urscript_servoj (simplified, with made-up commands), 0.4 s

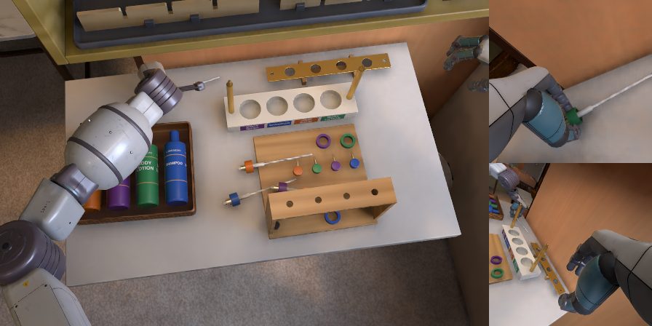R joints 115 79 -97 93 128 -40 -48, 737 -472 270, 23 21 -95, 70 64 31, 50, tips 21 23 153, 30 93 155, 6 93 154. L joints 89 36 -80 76 36 -67 67, 903 235 25, -2 7 -100, -96 -30 0, 14, tips 22 -34 153, 23 -81 155, 9 -56 79. Torso joints 481. Base. Camera 263 77 1195, 33 -4 -94, -13 -99 0
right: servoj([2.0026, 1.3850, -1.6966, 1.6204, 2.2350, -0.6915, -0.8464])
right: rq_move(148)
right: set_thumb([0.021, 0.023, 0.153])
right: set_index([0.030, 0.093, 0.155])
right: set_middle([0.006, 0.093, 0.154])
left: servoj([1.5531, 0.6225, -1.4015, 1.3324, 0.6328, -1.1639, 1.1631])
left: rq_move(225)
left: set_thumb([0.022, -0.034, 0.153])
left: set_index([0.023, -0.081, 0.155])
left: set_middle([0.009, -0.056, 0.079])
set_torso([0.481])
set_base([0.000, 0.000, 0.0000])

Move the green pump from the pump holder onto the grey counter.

right: rq_move(147)
right: set_thumb([0.021, 0.022, 0.153])
right: set_middle([0.006, 0.092, 0.154])
left: servoj([1.5523, 0.6248, -1.4011, 1.3348, 0.6327, -1.1635, 1.1632])
left: rq_move(221)
left: set_thumb([0.022, -0.033, 0.153])
left: set_index([0.023, -0.082, 0.155])
